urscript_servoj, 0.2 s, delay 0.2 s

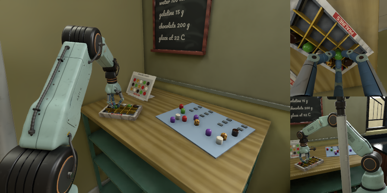R joints -43 33 78 -8 61 -86, 412 393 51, 1 0 -100, -67 74 -1, 19, tips 0 -18 147, 15 8 147, -16 9 147. Torso joints 232. Base. Camera -34 -344 454, 64 67 -39, 71 -70 -3
servoj([-0.7560, 0.5833, 1.3651, -0.1370, 1.0706, -1.4968])
rq_move(220)
set_thumb([0.000, -0.018, 0.147])
set_index([0.015, 0.008, 0.147])
set_middle([-0.016, 0.009, 0.147])
set_torso([0.232])
set_base([0.000, 0.000, 0.0000])

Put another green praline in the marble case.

servoj([-0.7558, 0.5853, 1.3663, -0.1374, 1.0677, -1.4967])
rq_move(210)
set_thumb([0.000, -0.020, 0.147])
set_index([0.017, 0.009, 0.147])
set_middle([-0.018, 0.010, 0.147])
